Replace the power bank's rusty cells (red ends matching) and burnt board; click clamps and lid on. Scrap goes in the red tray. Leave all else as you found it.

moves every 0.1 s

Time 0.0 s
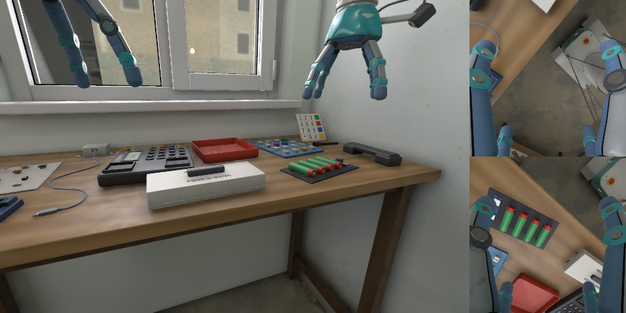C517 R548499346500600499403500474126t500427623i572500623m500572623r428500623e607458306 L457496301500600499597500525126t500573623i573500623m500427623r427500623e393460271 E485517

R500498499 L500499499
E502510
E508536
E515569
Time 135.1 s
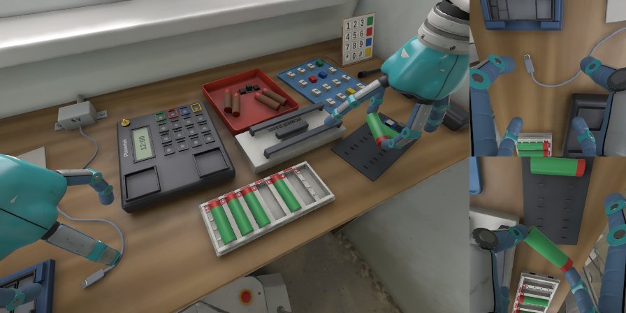C554 R556556309501600500482500402059t500464623i576500622m500537623r422500621e619470293 L455558267499600499407499536091t500552623i552500623m500448623r448500623e383506261 E493553

R468499480500553501500r503500501
R467499481500552501500
R467499481500553500500
R467499481500553500500
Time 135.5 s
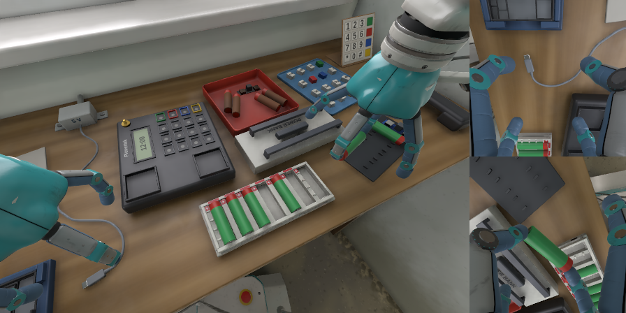C554 R542556301500600500418500442059t500464623i575500622m500537623r424500621e611479297 L455558267499600499407499536091t500552623i552500623m500448623r448500623e383506261 E493553

R468499481500552501500
R468499480500552501500
R468499481500553501500
R469501482500552500500e472529500
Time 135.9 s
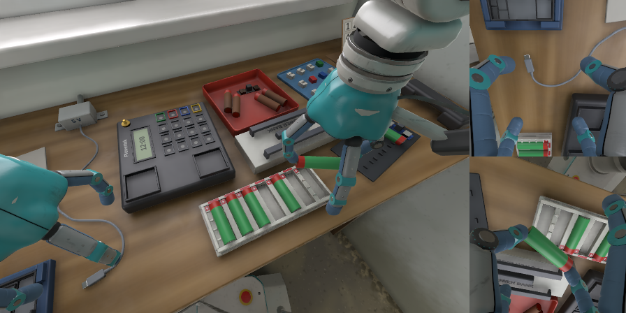C554 R528556293499600500401499515059t500464623i575500622m500537623r424500621e600492298 L455558267499600499407499536091t500552623i552500623m500448623r448500623e383506261 E493553

R470505482499552500500e471530497
R473512484500552501500
R478518486500549501500
R485517489500539500500
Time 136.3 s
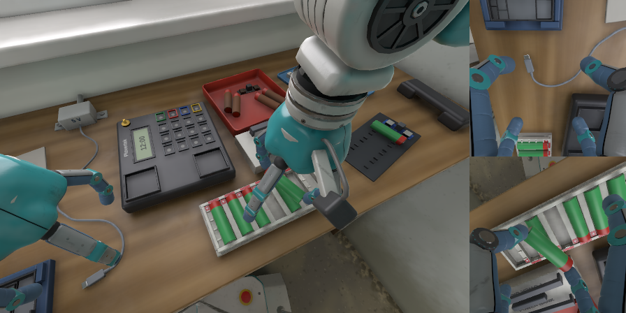C554 R517561287499600500438500578059t500464623i575500622m500537623r424500621e589505295 L455558267499600499407499536091t500552623i552500623m500448623r448500623e383506261 E493553

R490512493500527500500
R494506497500514500500
hold
hold
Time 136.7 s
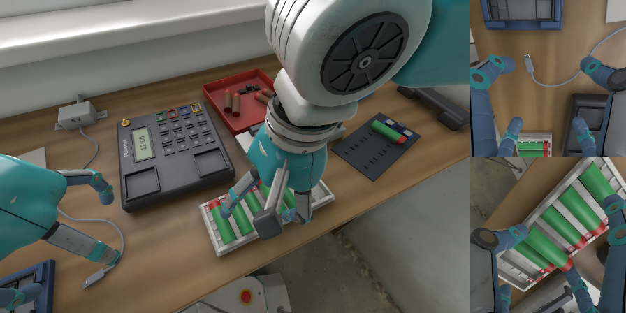C554 R514565285499600500460500592059t500464623i575500622m500537623r424500621e586511292 L455558267499600499407499536091t500552623i552500623m500448623r448500623e383506261 E493553

hold
R501500500501499500500
R501502500
R501504500500499500500
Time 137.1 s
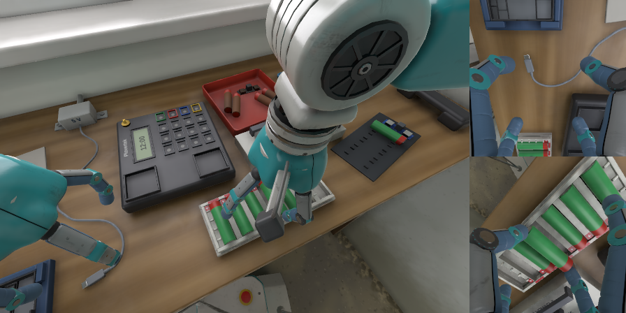C554 R514566285499600500459499591059t500464623i575500622m500537623r424500621e587511292 L455558267499600499407499536091t500552623i552500623m500448623r448500623e383506261 E493553

R500505500500499500500
R500505500
R500504500
R500503500
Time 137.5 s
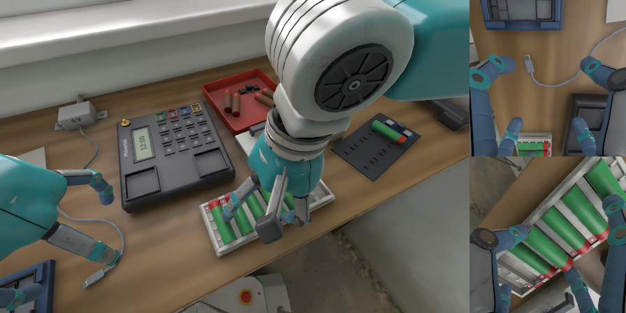C554 R514568286499600500458499591059t500464623i575500622m500537623r424500621e587512291 L455558267499600499407499536091t500552623i552500623m500448623r448500623e383506261 E493553

R500502499
R500500499
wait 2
Rt500505499m500492499
Rt500499500m500499500
Rt500498500m500501500
Rt500497500m500503500
Rt500497500m500504500
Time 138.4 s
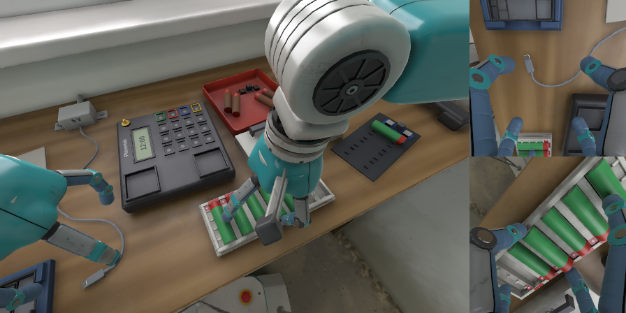C554 R514569285499600500458499591064t500462623i575500622m500539623r424500621e587512291 L455558267499600499407499536091t500552623i552500623m500448623r448500623e383506261 E493553

Rt500496500i501500499r499500499
Ri506500497r494500497
Ri513500493r489500494
Ri513500493r485500491
